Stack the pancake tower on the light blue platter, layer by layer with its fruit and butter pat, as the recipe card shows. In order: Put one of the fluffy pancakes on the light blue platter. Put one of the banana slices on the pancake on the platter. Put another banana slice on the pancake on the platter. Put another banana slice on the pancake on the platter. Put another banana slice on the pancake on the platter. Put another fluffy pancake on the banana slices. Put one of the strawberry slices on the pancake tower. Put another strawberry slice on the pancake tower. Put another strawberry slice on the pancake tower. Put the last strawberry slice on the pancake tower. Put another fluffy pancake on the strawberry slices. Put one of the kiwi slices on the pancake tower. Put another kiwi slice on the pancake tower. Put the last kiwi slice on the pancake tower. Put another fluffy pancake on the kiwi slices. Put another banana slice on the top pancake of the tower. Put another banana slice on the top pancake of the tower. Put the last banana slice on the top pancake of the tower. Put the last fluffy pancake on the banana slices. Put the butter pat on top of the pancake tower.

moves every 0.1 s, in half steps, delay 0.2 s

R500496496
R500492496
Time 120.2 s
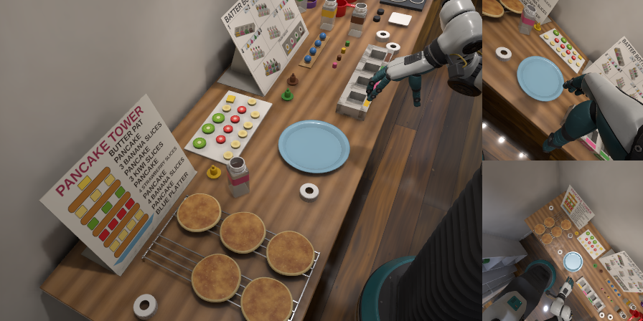C551 R594673439500600500404500527096t515488623i521606624m504606625r487607622l472604602e659680469

R502480496e507480503
R501462498e512462503
R501444498e511446501
R500436496e504442500
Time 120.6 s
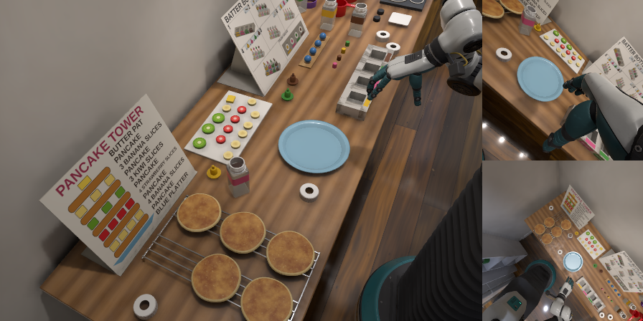C551 R594670439500600500404500527096t515488623i521606624m504606625r487607622l472604602e658678469

R500438496e503444499
R499442497e504444500
R499448497e508448502
R499452497e511450501
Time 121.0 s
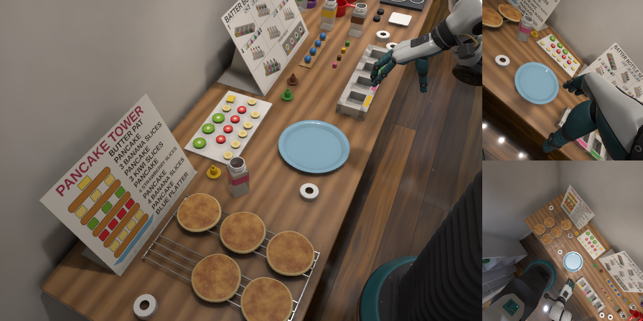C551 R595658439500600500404500527096t515488623i521606624m504606625r487607622l472604602e658667468

R500452496e511450501
R500452496e513450502
R500458496e516452503
R501472498e518464504
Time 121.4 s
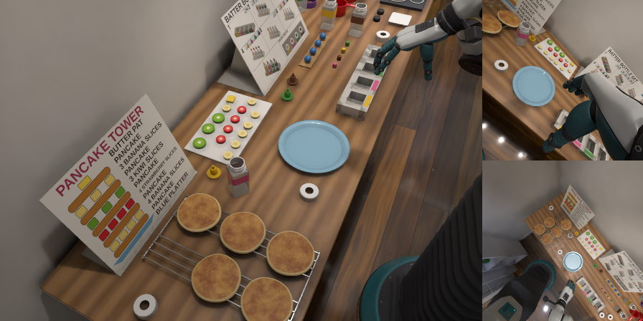C551 R594649439500600500404500527096t515488623i521606624m504606625r487607622l472604602e658658467

R501488498e515482505
Re509494504
hold
hold
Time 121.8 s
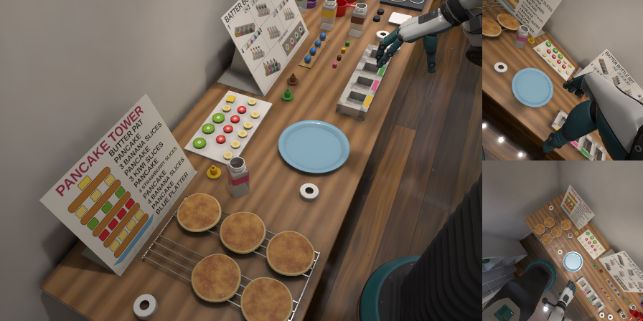C551 R595646439500600500404500527096t515488623i521606624m504606625r487607622l472604602e660654467

hold
hold
hold
Ri501500500m501500500r500484501l500495502
Ri502500500r500456492l502471507
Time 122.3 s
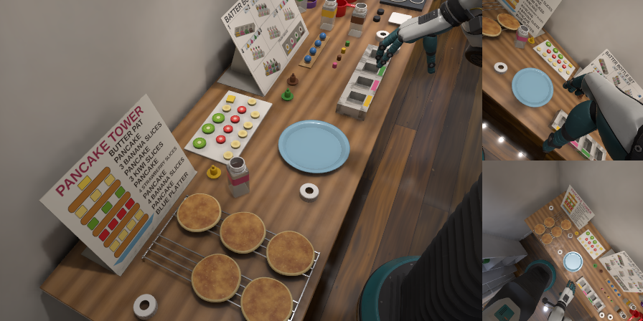C551 R595646439500600500404500527096t515488623i521606624m504606625r487607622l472604602e660654467

Ri502500500m502500500r502438465l506442491
Rr503453448l507442463
Rr502479458l505468455
Rl501493470
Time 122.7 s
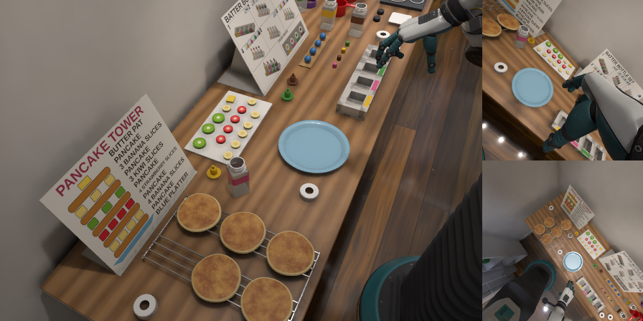C551 R595646439500600500404500527096t515488623i523605624m506606625r488549600l475557603e660654467

Rl500501487
Rr500500498
Rr500500498l500501497 B501499504
Rr500500498l500500499 B503497512
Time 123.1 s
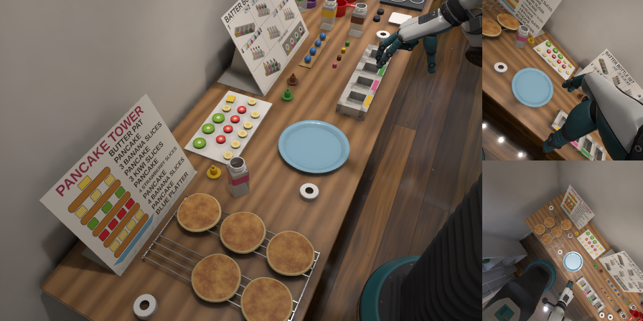C551 R595646439500600500404500527096t515488623i523606624m506606625r490539569l479539561e660654467

R499496497r500500498 B505495522
B508493532
Rr500501499 B511491542
B514489552
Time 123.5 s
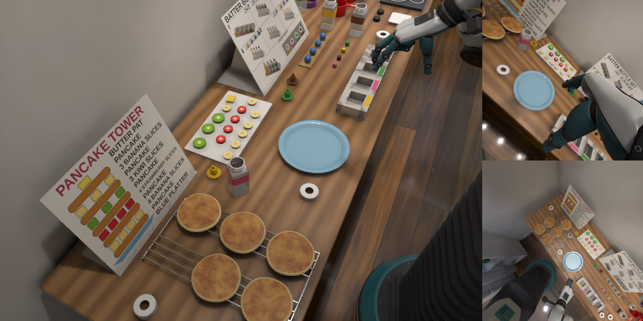C551 R591646437500600500403500523096t515488623i523606624m506606625r490539567l478539560e656654468

B515488560
B517486567
B519485572
B521484579
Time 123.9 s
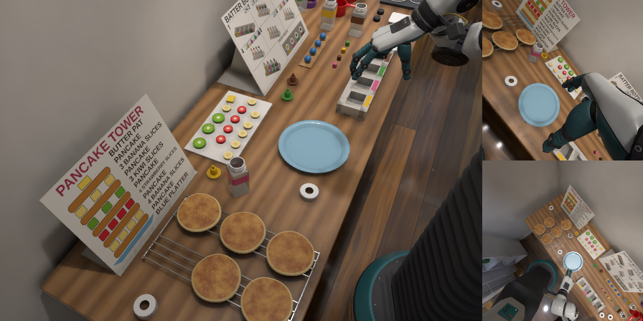C551 R574646428500600499400500506096t515488623i523606624m506606625r490540566l478539560e631654470

B521484581
B522483585
B522483586
B522483585
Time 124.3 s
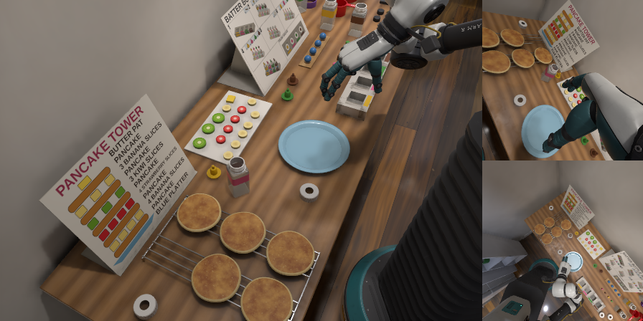C551 R554646412500600499402500482096t515488623i523606624m506606625r490540566l478539560e600654466

B522483584
B521484581
B520484577
B518485572
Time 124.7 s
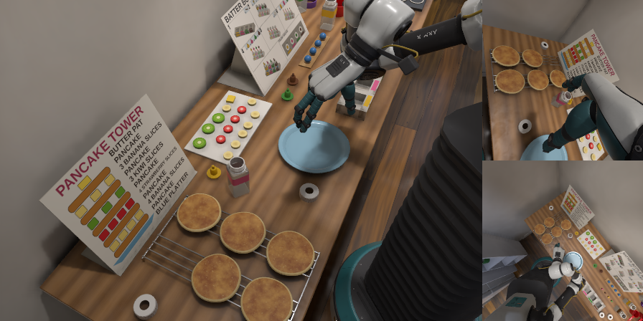C551 R539646391500600499409500459096t515488623i523606624m506606625r490540566l478539560e571654454

B517486566
B515488558
B512490548
B510492540
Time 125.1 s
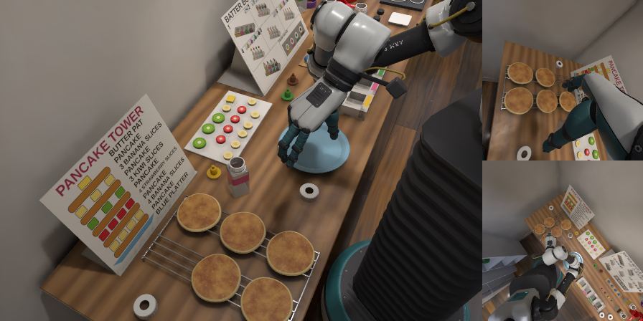C551 R530646372500600500418500443096t515488623i523606624m506606625r490540566l478539560e549654440

B508494531
B505496520
B502498509
hold
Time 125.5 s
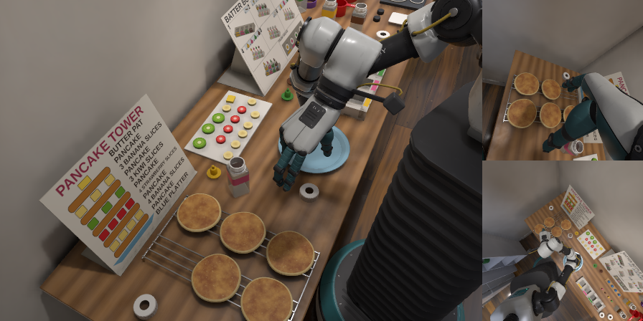C551 R527646362500600500424500435096t515488623i523606624m506606625r490540566l478539560e540654431

hold
hold
hold
hold
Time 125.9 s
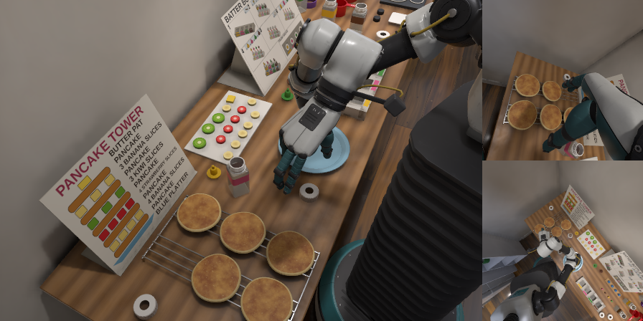C551 R528646361500600500424500435096t515488623i523606624m506606625r490540566l478539560e540654431

hold
R504498497
R507498495499498497500
R512500493496496494500
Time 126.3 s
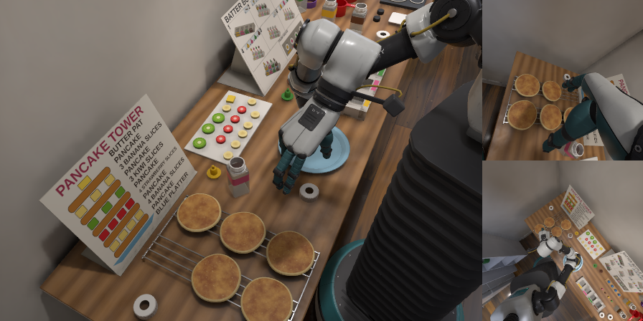C551 R527646361500600500424500435096t515488623i523606624m506606625r490540566l478539560e540654432

R515504492494496490500
R518506491490496489500
R521506488489494486500
R527504486487494481500
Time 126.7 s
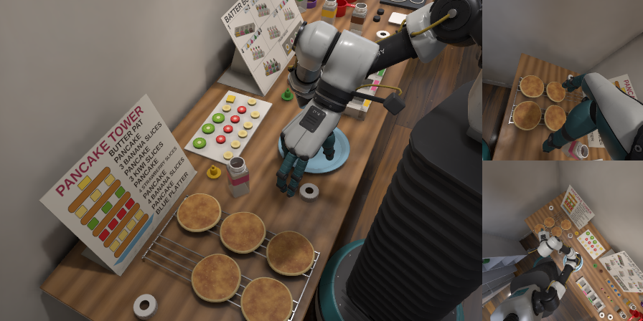C551 R530647360506600496426502433096t515488623i523606624m506606625r490540566l478539560e541654433

R532506484485494475500
R535504481483494472500
R540500481481494466500
R544494481479496461500
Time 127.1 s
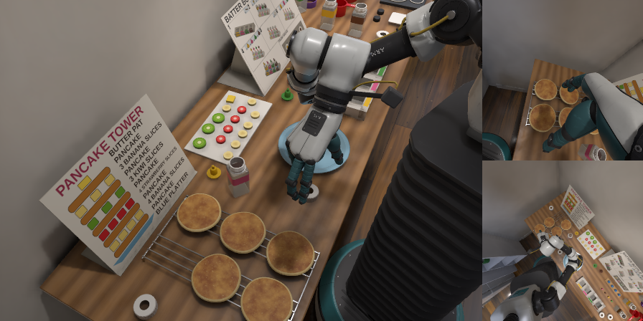C551 R535649357520597487429506430096t515488623i523606624m506606625r490540566l478539560e542655437

R546488482477498456500
R548482483473500449500
R545472484473504445500
R545462484472508438500
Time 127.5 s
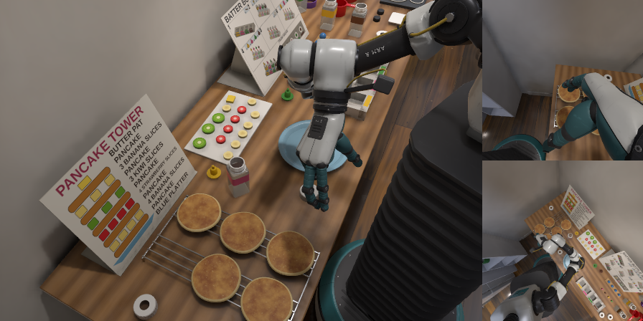C551 R545647354546585475433515427096t515488623i523606624m506606625r490540566l478539560e544654443

R541450484473510432500
R536440486472514424500
R525428490473518416500
R515418492477520409500
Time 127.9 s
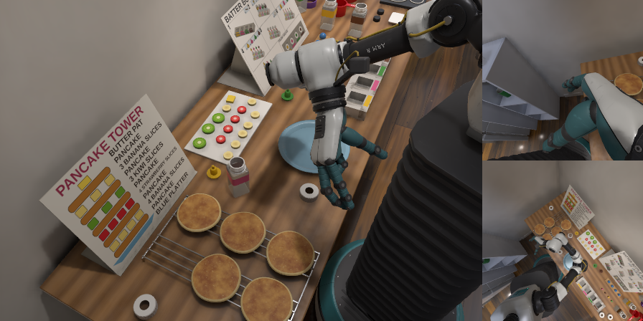C551 R553637351574552458438530427096t515488623i523606624m506606625r490540566l478539560e547654450

R500410496479522401500
R486408498481522396500
R469410501484522390500
R454412504487520383500
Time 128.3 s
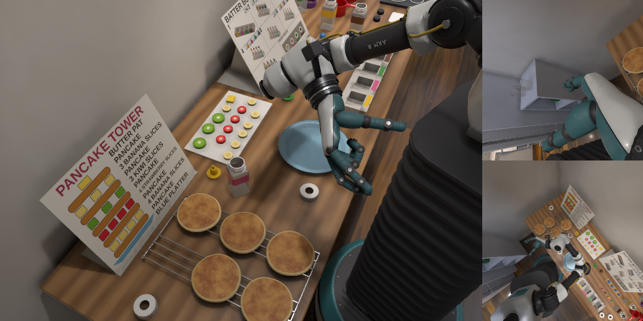C551 R554619350582494443455555429096t515488623i523606624m506606625r490540566l478539560e549652456

R437422507492518378500
R422434509494516373500
R410454512496512369500
R400474514495510367500
